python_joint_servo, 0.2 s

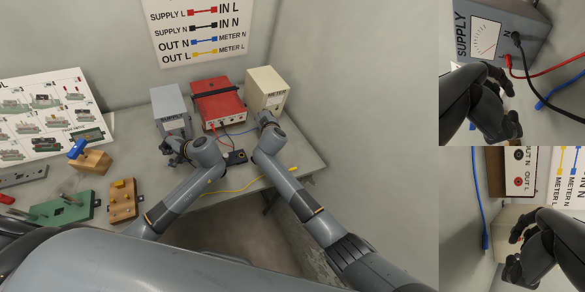R joints 21 13 -39 79 -33 -41 8, 680 -89 61, 63 -47 -62, 68 71 15, 8, tips 17 29 108, 26 64 109, 6 44 75, -13 40 66. L joints -1 11 -32 103 -49 -108 47, 427 273 62, -29 56 -78, -78 -61 -14, 12, tips 17 -27 107, 26 -66 109, 6 -44 74, -13 -41 66. Torso joints 741. Base. Head 12 55. Camera 121 14 635, 56 12 -82, 21 -98 0
right.servo_j([0.362, 0.232, -0.675, 1.379, -0.577, -0.708, 0.140])
right.gripper.move(0.008)
right.move_thumb(0.017, 0.029, 0.108)
right.move_index(0.026, 0.064, 0.109)
right.move_middle(0.006, 0.044, 0.075)
right.move_ring(-0.013, 0.040, 0.066)
left.servo_j([-0.014, 0.200, -0.557, 1.803, -0.848, -1.883, 0.822])
left.gripper.move(0.012)
left.move_thumb(0.017, -0.027, 0.107)
left.move_index(0.026, -0.066, 0.109)
left.move_middle(0.006, -0.044, 0.074)
left.move_ring(-0.013, -0.041, 0.066)
torso.move(0.741)
base.move(0.000, 0.000, 0.000)
head.move(0.207, 0.956)

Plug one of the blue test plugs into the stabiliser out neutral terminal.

right.servo_j([0.357, 0.228, -0.671, 1.369, -0.615, -0.701, 0.164])
right.move_thumb(0.016, 0.029, 0.108)
right.move_index(0.025, 0.064, 0.110)
right.move_middle(0.006, 0.044, 0.074)
left.servo_j([-0.011, 0.197, -0.556, 1.796, -0.852, -1.889, 0.828])
left.move_index(0.026, -0.065, 0.109)
left.move_middle(0.006, -0.044, 0.075)
head.move(0.206, 0.955)
